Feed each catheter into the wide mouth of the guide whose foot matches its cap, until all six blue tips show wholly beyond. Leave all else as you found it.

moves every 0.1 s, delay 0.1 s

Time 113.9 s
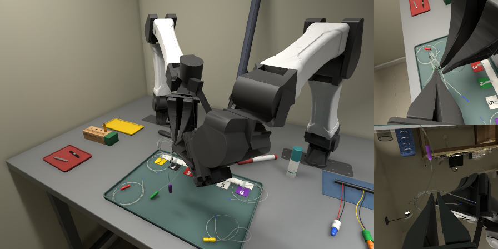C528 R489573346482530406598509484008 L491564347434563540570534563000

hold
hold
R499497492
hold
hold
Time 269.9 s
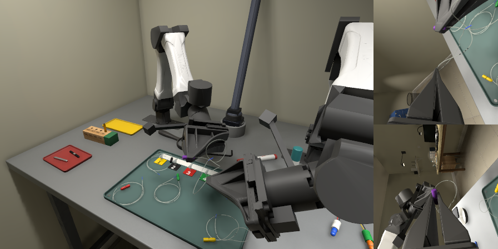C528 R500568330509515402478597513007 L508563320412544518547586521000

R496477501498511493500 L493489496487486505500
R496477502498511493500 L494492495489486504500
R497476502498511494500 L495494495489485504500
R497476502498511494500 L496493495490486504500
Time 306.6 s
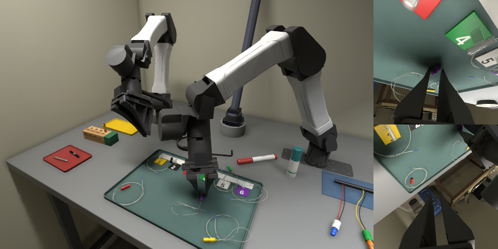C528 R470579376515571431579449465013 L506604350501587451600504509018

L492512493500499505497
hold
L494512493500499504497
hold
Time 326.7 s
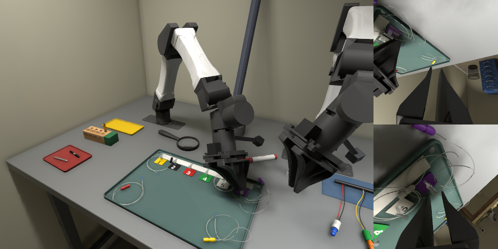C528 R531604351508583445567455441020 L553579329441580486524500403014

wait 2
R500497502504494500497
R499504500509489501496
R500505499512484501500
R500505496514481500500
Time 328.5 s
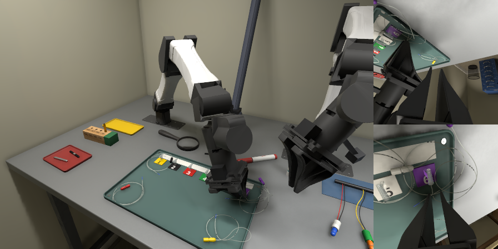C528 R531604346528592475587464465016 L553579329441580486524500403014

R501498504501498499500
R502491503498500500500
R503489504
R503489505
hold
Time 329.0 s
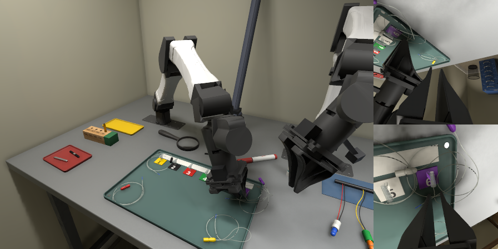C528 R531604347530593476587464467016 L553579329441580486524500403014

hold
hold
hold
R502487501498500500497
hold
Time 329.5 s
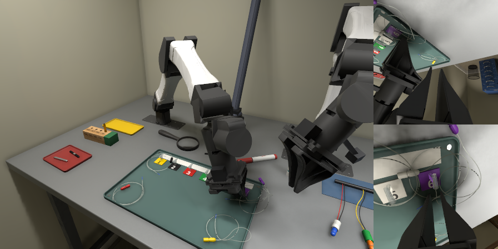C528 R531605348529593477587464466016 L553579329441580486524500403014

hold
R502487501498500500497
hold
R502487501498500500497
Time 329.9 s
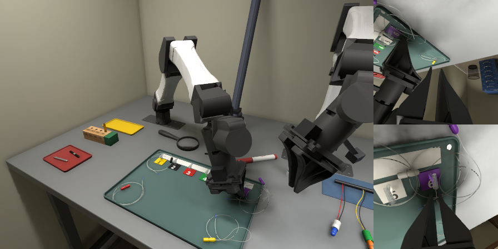C528 R531605348529593477587464467010 L553579329441580486524500403014

hold
R502487501498500500497
hold
hold
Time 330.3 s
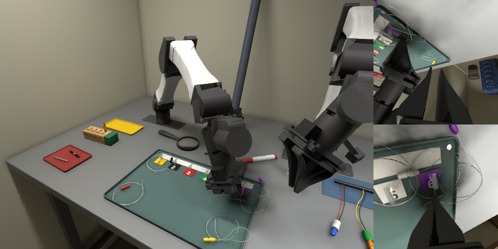C528 R531605348529593477587464467000 L553579329441580486524500403014

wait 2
R502486499493504501500
R502485497489507503500
R502484498485510504500
R504482495482512504500
R505480492480513503500
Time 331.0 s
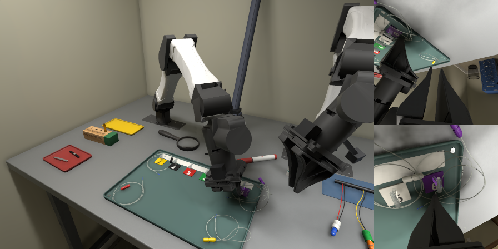C528 R531606350526593475587466465000 L553579329441580486524500403014

R505480493481513503500
R505481493482513502500
R505482493484511501500
R503484493487509501500
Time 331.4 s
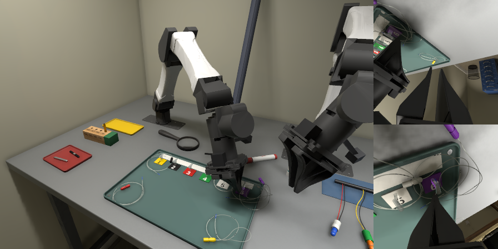C528 R531604351519590461585465461000 L553579329441580486524500403014

hold
hold
hold
R501486494
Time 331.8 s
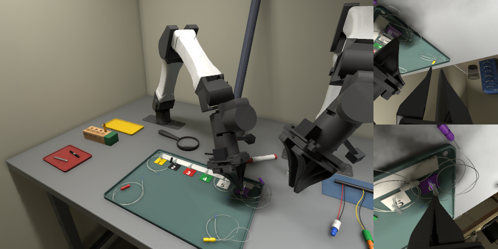C528 R532604351515588454584464459000 L553579329441580486524500403014

hold
R501486496494502498517
hold
hold
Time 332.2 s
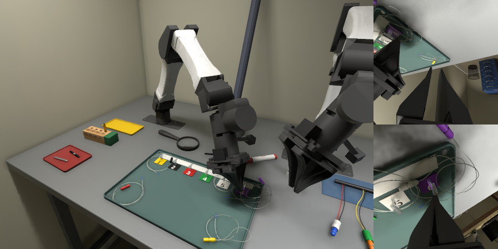C528 R531604350515587454584464459010 L553579329441580486524500403014

hold
hold
R502485495495502499500
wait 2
R499496495499497499500
R497505495502492500500
R495506493503489500500
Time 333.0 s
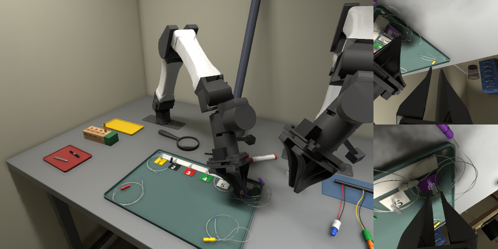C528 R531604350515587453584463459017 L553579329441580486524500403014

R496506491502487500500
hold
hold
R500508501
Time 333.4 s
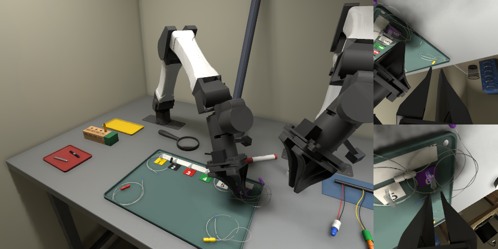C528 R530604347519587454586463466017 L553579329441580486524500403014

hold
hold
R500506497502499500500
R500505494501501500500
R499505493500501500500
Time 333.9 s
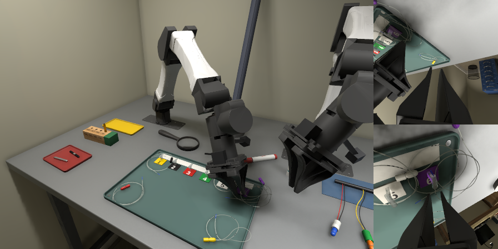C528 R530604347519587454587463468017 L553579329441580486524500403014

hold
R499506495
R499506495501501500497
hold
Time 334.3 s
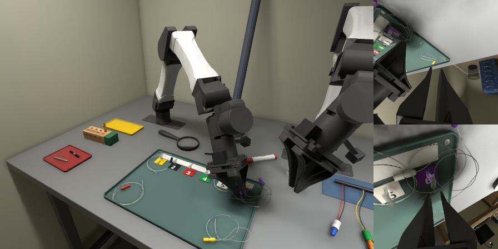C528 R530604347519587454587463468015 L553579329441580486524500403014

R499506495501501500497
hold
R499505495501501500497
hold
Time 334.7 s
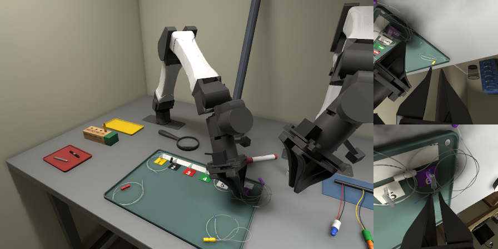C528 R530604347519587454587463468006 L553579329441580486524500403014

R499505495501501500497
hold
hold
hold
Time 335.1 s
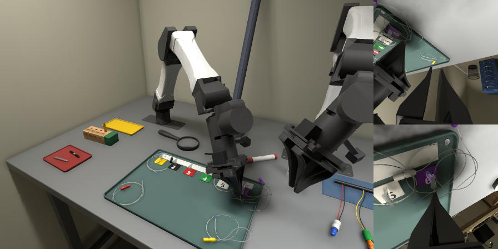C528 R530604347519587454587463468000 L553579329441580486524500403014

hold
R506490502501501497500
R512477509502500494500
R515474512503501493500
R515473514503501493500
hold
R513472507500500494517
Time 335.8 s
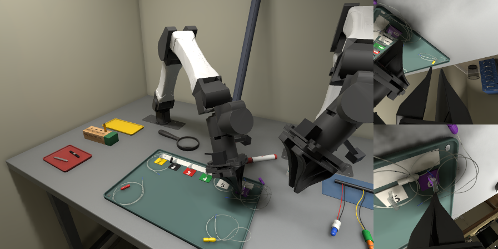C528 R531604349521588457586463465000 L553579329441580486524500403014

hold
hold
hold
hold
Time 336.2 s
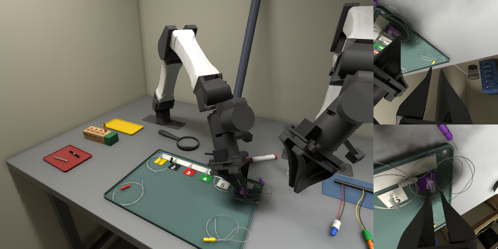C528 R532603351522588458586462465017 L553579329441580486524500403014

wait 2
R506484502500494499500 L505490495
R504489503502486503500 L512484492496500502500
R500487501503476507500 L523482489496498502500
R496487498502466511500 L531482489497498501500
R493495500503458514500 L531481492497499501500
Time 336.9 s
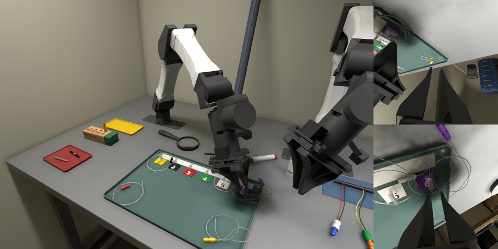C528 R533599350523588459588464470017 L556578327442580484525499403014

R490505507505452516500 L526483495498500501500
R490511514506448517500 L516486500
R493512516505446517497
R493511516504444515500
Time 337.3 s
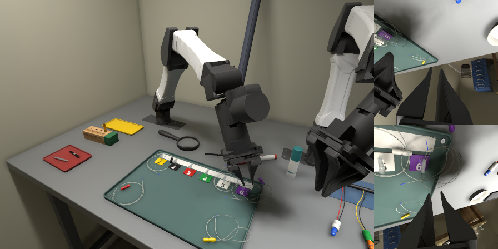C528 R533594346526590464596474504017 L565577324443580481529498404014

R494509515503444513497
R494509513503442512500 L500487501
R495509513502440510500
R496509512501438509500
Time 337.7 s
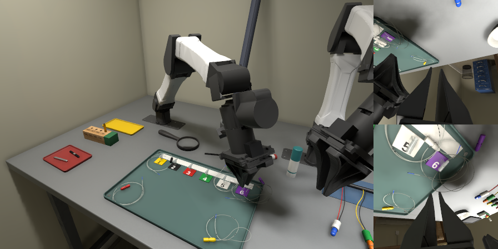C528 R531595346527593475587487547011 L565577325443580483528499404014

R495508512501438507500
R493510511500440505500
R492512508500444503500
R492517508502454501500
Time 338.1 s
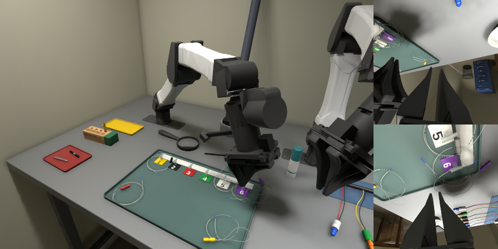C528 R530595347529595486554496584011 L565577325443580483528499404014

R494521507503464501500
R498520505
hold
hold
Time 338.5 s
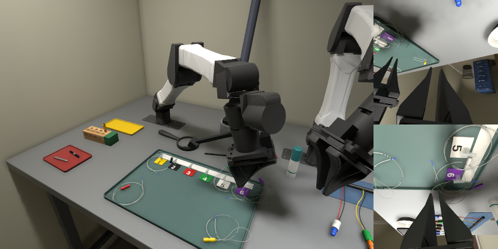C528 R528596347531595494521500598011 L565577325443580483528499404014

hold
R497520511508496501500
hold
hold
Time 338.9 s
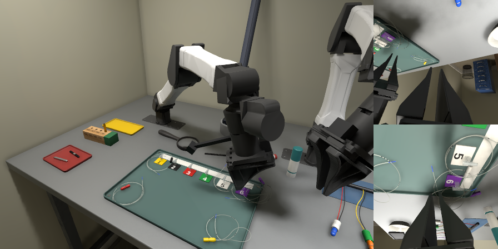C528 R528596346531595495515501599011 L565577325443580483528499404014

R499507502502499496500
R500498495498500492500
R499502493498500489500
R499499489496501487500
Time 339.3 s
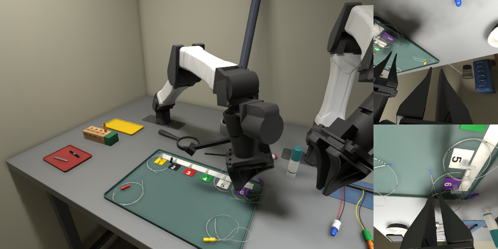C528 R528598347531595497515498599011 L565577325443580483528499404014

R502493486494501487500
R504492486493500488500
R506494488
R507495489
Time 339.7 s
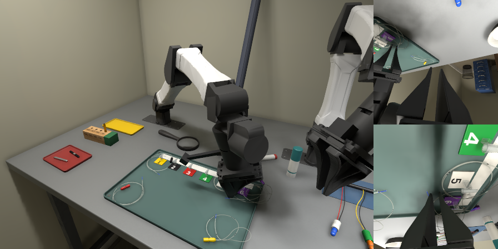C528 R526603347537593499517494598011 L565577325443580483528499404014

hold
hold
hold
hold
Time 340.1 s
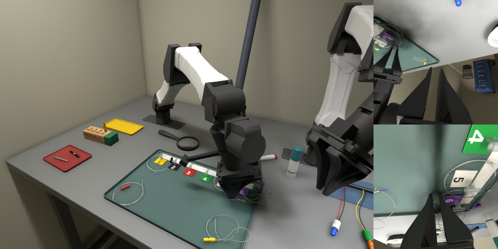C528 R526605348539592499517494598011 L565577325443580483528499404014

hold
hold
hold
hold
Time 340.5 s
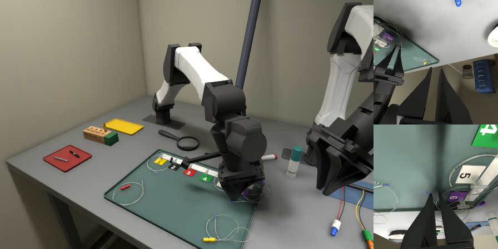C528 R526605346540592497517495598011 L565576325443580483528499404014

hold
hold
hold
hold
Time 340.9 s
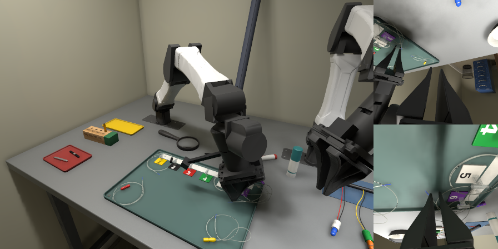C528 R526605346540592497517496598011 L565576325443580483528499404014

hold
R501499495498499498500
R498510496501500500500
R498512497
R497513497501501500500
hold
hold
R498512497
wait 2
R498511497501500500497
hold
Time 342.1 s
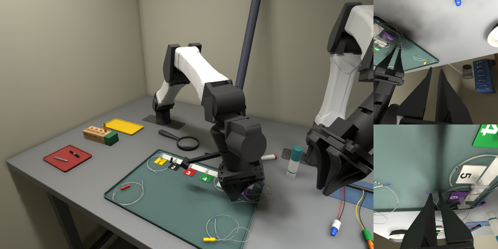C528 R526605346540592497517495598011 L565576325443580483528499404014

hold
R498511497501500500497
hold
hold
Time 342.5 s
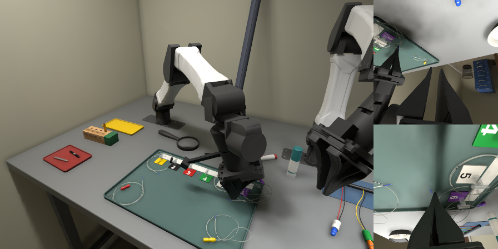C528 R526605346540592497517495598000 L565576325443580483528499404014

hold
hold
R498511498501501500513
hold
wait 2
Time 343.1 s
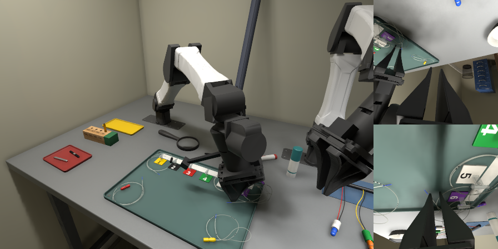C528 R526605346540592497517495598013 L565576325443580483528499404014

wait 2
R499502500503499500500
R500495502504498499500
R500493503
R500494504
hold
